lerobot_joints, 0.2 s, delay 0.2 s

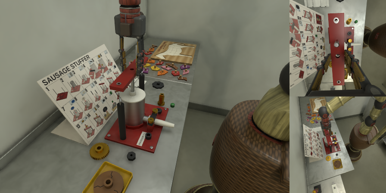R joints -17 3 27 90 0 60 -89, 547 162 279, 0 0 -100, -96 -28 0, 47. Torso joints 261. Camera 185 618 560, 45 -68 -58, -83 -56 2
{"j1.pos": -17.3, "j2.pos": 2.7, "j3.pos": 27.0, "j4.pos": 90.2, "j5.pos": 0.2, "j6.pos": 60.1, "j7.pos": -89.3, "grip.pos": 36, "t1.pos": 261.0}

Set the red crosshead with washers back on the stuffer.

{"j1.pos": -17.4, "j2.pos": 2.9, "j3.pos": 27.4, "j4.pos": 90.4, "j5.pos": 0.2, "j6.pos": 59.1, "j7.pos": -89.2, "grip.pos": 28, "t1.pos": 261.1}
